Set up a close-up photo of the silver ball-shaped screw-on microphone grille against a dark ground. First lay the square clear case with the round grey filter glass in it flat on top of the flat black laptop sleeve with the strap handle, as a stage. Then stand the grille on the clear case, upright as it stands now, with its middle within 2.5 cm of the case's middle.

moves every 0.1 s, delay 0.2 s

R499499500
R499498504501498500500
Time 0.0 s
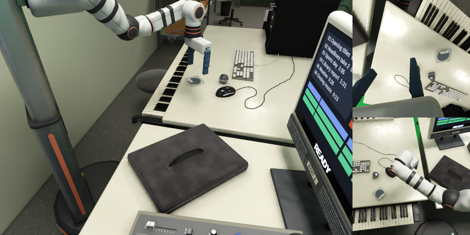C537 R514609491500600500449500586096e454561462

R500495509503494500500
R501491514505489501500
R502488518507486501500
R502487520508485501500
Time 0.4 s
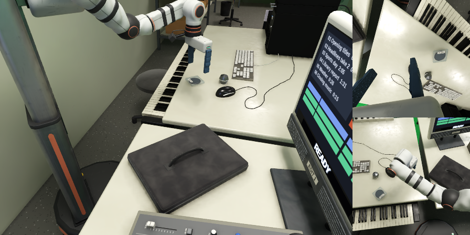C537 R515607495499600504441496581096e456559463

R501486520508485501500
R500486520508485500500
R500485520508485499500
R500484520508485499500
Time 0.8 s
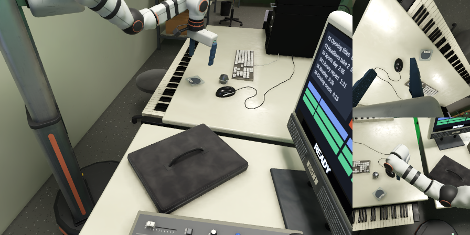C537 R516602504495599515424486563096e459556465

R500483519508485499500
R499483519509486499500
R499483519509486499500
R499482518509485498500
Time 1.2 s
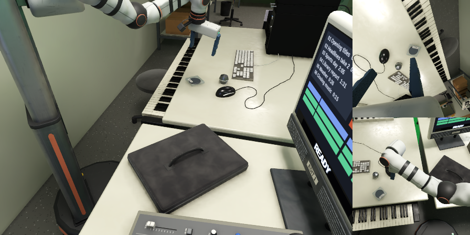C537 R517595512491596526411481542096e462551467

R498481518509485498500
R497481517508486498500
R497480517508486497500
R497480517509486496500
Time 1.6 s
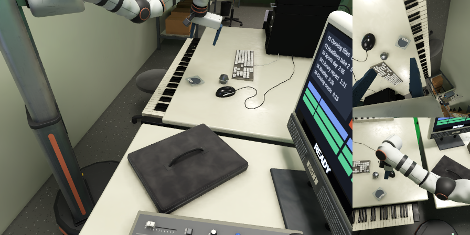C537 R516587520487593536404479518096e465547468

R497480517509486497500
R496479516509486497500
R496479515510486496500
R496478515510486496500
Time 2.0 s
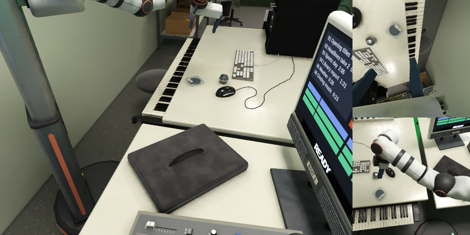C537 R516579527483589543402483496096e467543469

R495478514509487496500
R495479514509487496500
R494480513509488496500
R495482510508490496500
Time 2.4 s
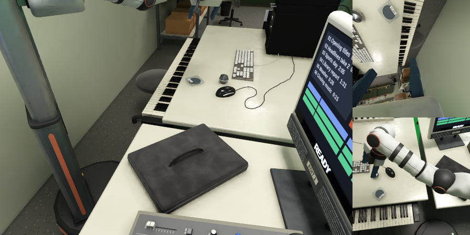C537 R514569534477583552405493470096e469537471

R496486507506493497500
R497492504503496499500
hold
hold
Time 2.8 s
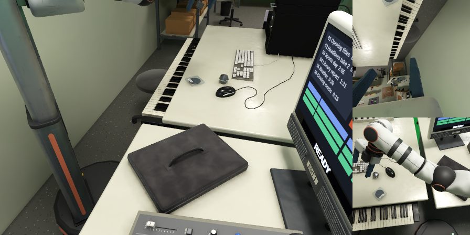C537 R513563537474579556409500459096e470534471

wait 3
R498499500
R497499500
hold
hold
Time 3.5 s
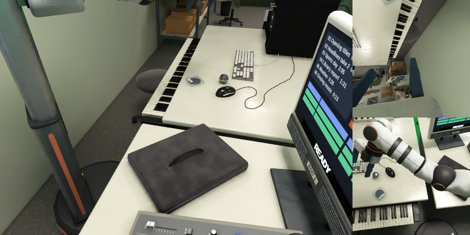C537 R513563537474579556409500459096e470534471

hold
R498501500
R498503500e500504500
R498507500e500508500
R499511500e501511500
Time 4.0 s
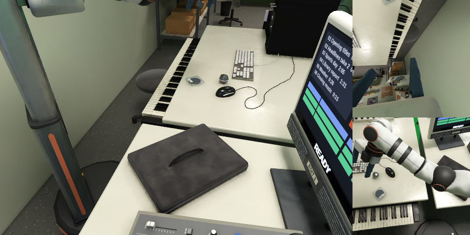C537 R512563537474579556409500459096e470535471

R499515500e501515500
R499518500e500519500
R499522500e500521500
R498525500e500522500
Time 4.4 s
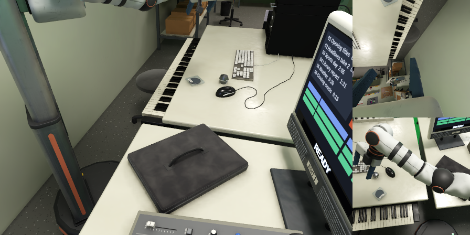C537 R512569537474579556409500459096e470542471

R498525500e499522500
R498521501e500520500
R499519500e501520500
R499520500e500521500
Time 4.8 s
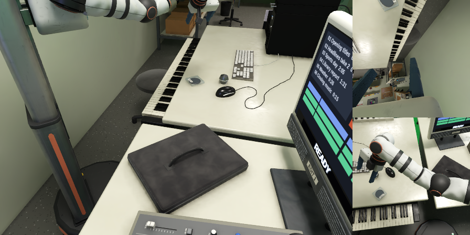C537 R512580537474579556409500459096e470552471

R499521500e500522500
R498523500e500522500
R498521500e500521500
R498520500e500521500
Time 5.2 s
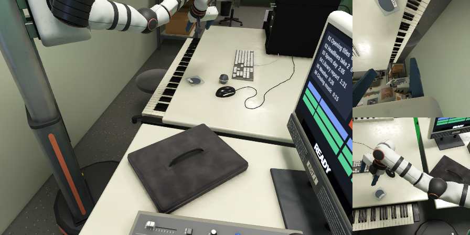C537 R512589537474579556409500459096e470562471

R499519500e500520500
R499521500e500520500
R499520500e500520500
R499521500e500521500
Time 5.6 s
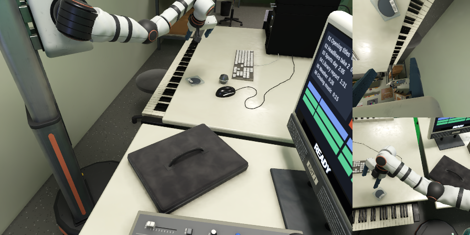C537 R512598537474579556409500459096e470569471

R499521500e500522500
R499522500e500522500
R498521500e500522500
R498521500e500521500
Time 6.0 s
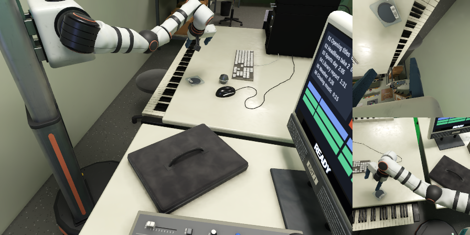C537 R512609537474579556409500459096e470581471

R499519500e500520500
R499521500e500521500
R499521500e500521500
R499521500e500521500
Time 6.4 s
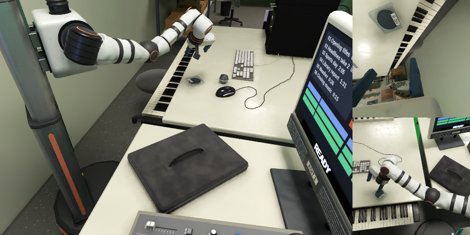C537 R512618537474579556409500459096e470590471

R499520500e500521500
R498521500e500522500
R499521500e500521500
R499521500e500521500
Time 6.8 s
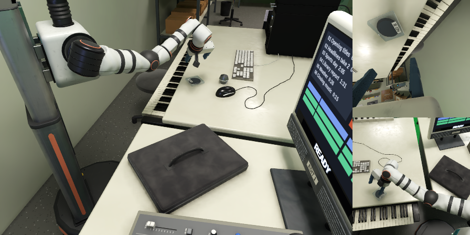C537 R512628537474579556409500459096e470600471

R499520500e500521500
R499518500e500520500
R499514500e501518500
R499511500e501514500
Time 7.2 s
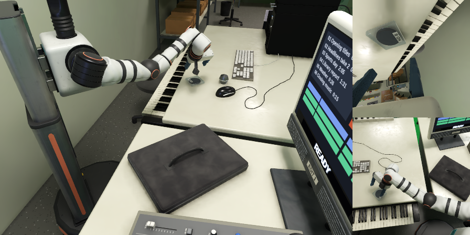C537 R512637537474579556409499459096e470609471

R499507500
hold
hold
hold
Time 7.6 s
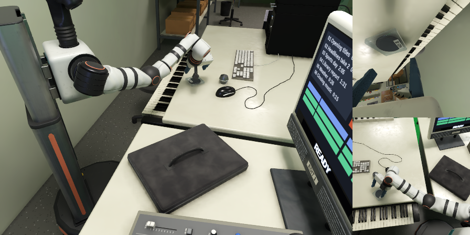C537 R512641537474579556409499459096e470613471

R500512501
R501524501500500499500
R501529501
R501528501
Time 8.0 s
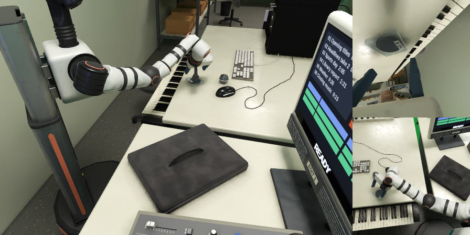C537 R512643538474579556409500459096e470613471

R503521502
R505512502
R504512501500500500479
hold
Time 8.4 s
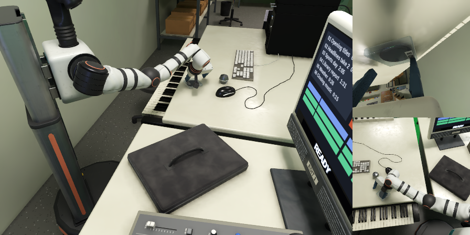C537 R513653538474578557409501458096e471612471

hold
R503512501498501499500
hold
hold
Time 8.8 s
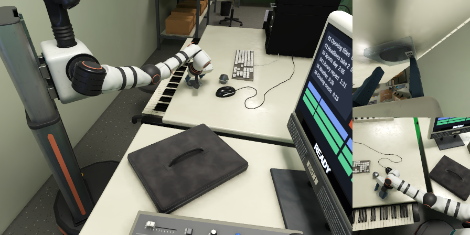C537 R514653538474577557409500458075e472611470

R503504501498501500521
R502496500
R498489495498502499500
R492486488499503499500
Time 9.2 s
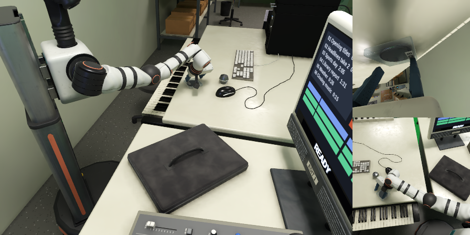C537 R514653538474578557409500458075e472611470

R490491485499504499500
R491497487499503500500
R494500492499501500500
hold
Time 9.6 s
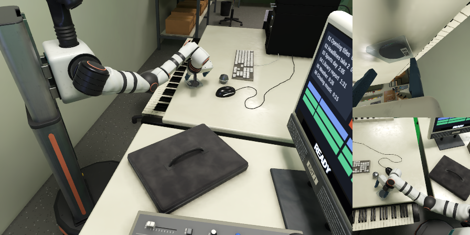C537 R512649533478579557407500463096e466622469

R498499500
hold
hold
hold
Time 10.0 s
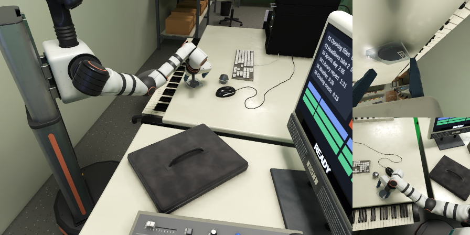C537 R511649532478580556407500464096e466623469

R499510500
R499518500501500501500
R501516500
R504511501
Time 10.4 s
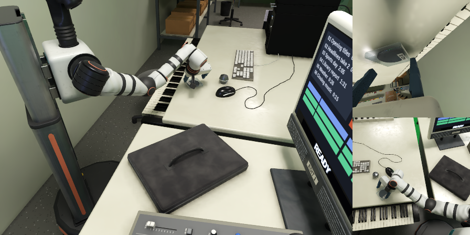C537 R511653532477579557407499463096e465624468

hold
hold
hold
R499500500500500500479
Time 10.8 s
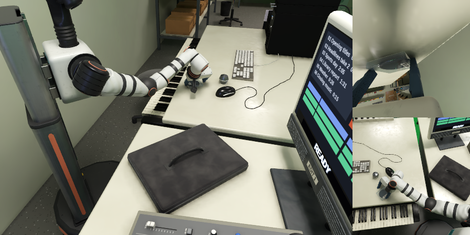C537 R512656532477579557407499463096e466624468

hold
hold
hold
hold
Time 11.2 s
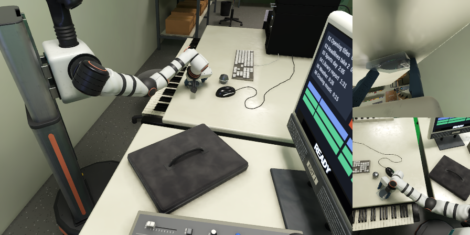C537 R512656532477579557407499463080e466624468

hold
R499497500500500499494
R499492500e499495500
R499485501e500486500
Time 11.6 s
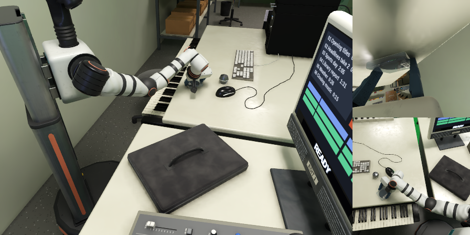C537 R512656532477579557407500464079e466624468

R499478501e501480500
R498475500e500480500
R498476500e500480500
R499480500e501480500
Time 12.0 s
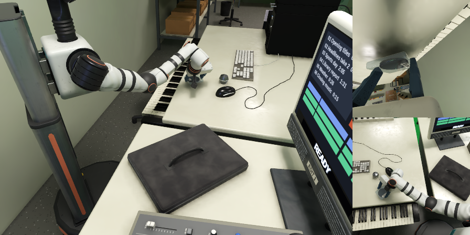C537 R512647532478579557407500463079e466617468

R499481500e501481499
R499482500e500481499
R499480500e500480499
R499480500e500480500
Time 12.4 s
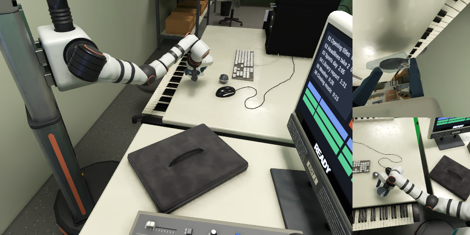C537 R512638532477579557407500463079e466608468

R499481500e500481499
R499486500e500482499
R499492500e500488499
hold
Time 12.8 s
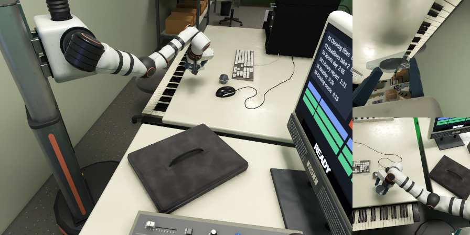C537 R512631532477579557407500463079e466599468

hold
hold
hold
R499485501
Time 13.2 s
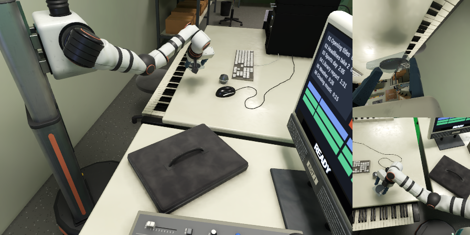C537 R512630532477579557407500463079e466599468

R500471500501500500500
R505466492501500501500
R510471481501500502500
R515491469502500502500
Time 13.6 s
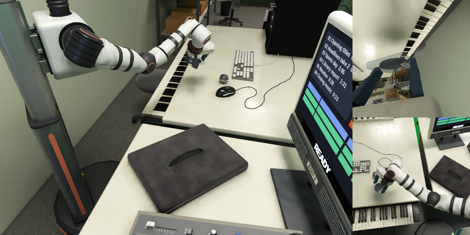C537 R513621531477579558407500464079e468596468

R518512460502500503500
R518523456502500503500
R516525456502500502500
R513524455501499501500
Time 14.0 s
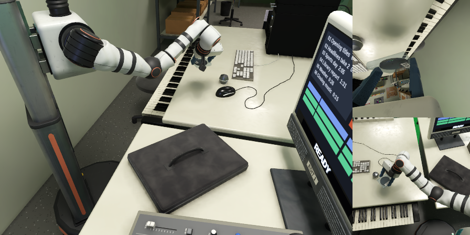C537 R521623515475576560407497464079e474600457

R511522454501499501500
R509520453501499500500
R507518451501499500500
R505516450501499500500
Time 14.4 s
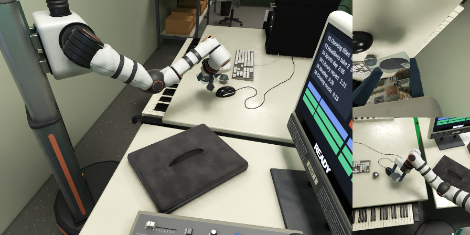C537 R527633494473574561407497462079e477606441

R503514449501498499500
R500511448500497499500
R498508448500497499500
R496505448500497498500
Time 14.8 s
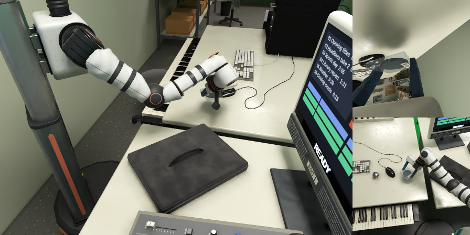C537 R528640471472574561409499460079e477609423

R493502447499496498500
R491497447499494498500
R489494448499493499500
R486490449498493499500
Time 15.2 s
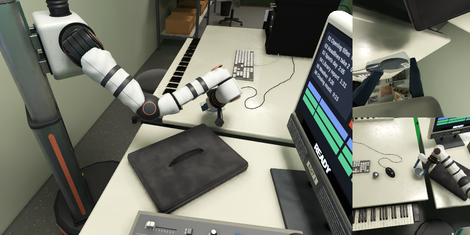C537 R526641448471575559411502454079e474606403

R484486451498492499500
R481481454498491499500
R480479459498490500500
R479484465498489501500
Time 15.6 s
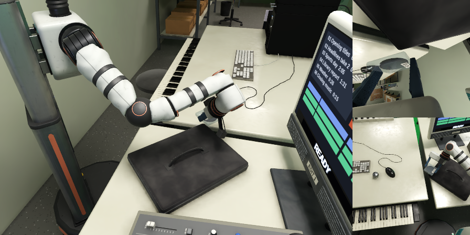C537 R519635426466578553418503443079e470594385

R481493472498489502500
R488507484498493501500
R495517495
R498513500
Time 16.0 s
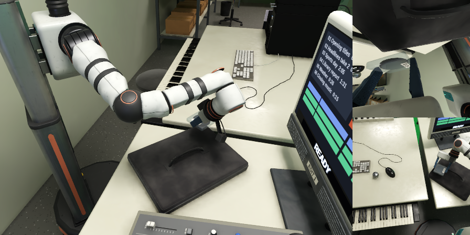C537 R512632414458579545427500432079e467585377

R499504501500500500500
hold
hold
hold
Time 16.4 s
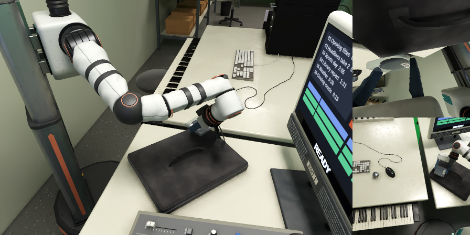C537 R512636414458578545427500432079e467587378

hold
hold
R500499501
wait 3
R499509501
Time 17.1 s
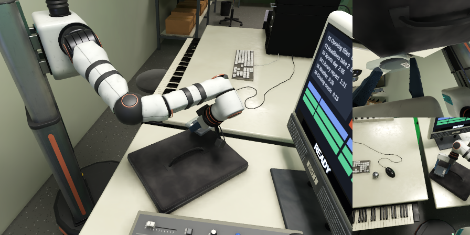C537 R512636414458578545427500432079e467588378

R499519500500500499500
R499522500
R499520501
R499514501
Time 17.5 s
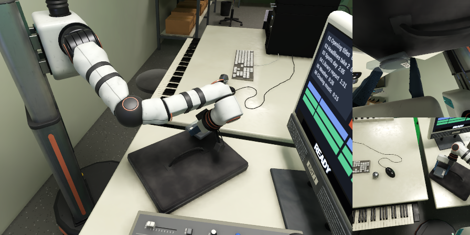C537 R512643414458578546427500432079e467592380

R499508500
R499504500
hold
hold
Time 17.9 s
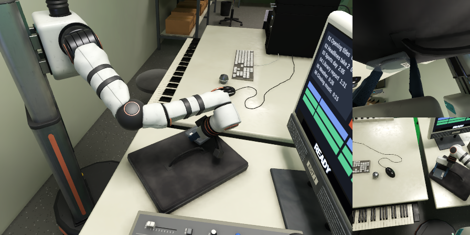C537 R512647414458579545427500432079e467595382

R499500501500500500513
hold
hold
hold
hold
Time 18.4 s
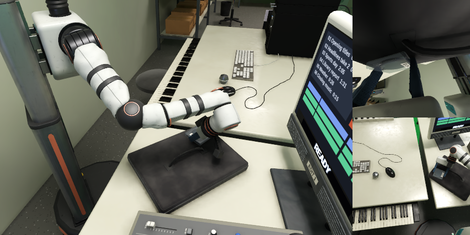C537 R512647414458579545427500432092e467596382

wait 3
R498499499
R496497497
R498486497
R502473498500500499500
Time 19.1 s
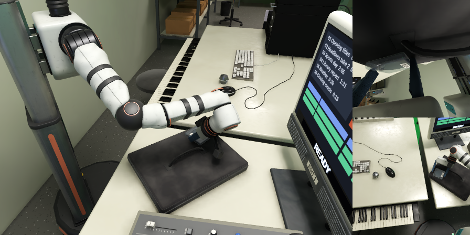C537 R511647413458579545427500432092e466594381

R507463500500501497500
R512462503501503494497
R523481504502505490500
R534502505503506486500
